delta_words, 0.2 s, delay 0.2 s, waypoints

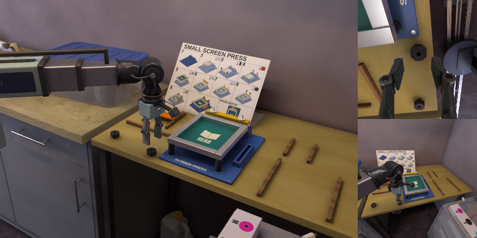R -65 572 996, 1 100 0, -60 1 -80, 45. Base. Camera 644, 2 45 89, 100 -4 0

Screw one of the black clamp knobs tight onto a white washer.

R left 2 down 1 near 1 tipleft 1 B500500500
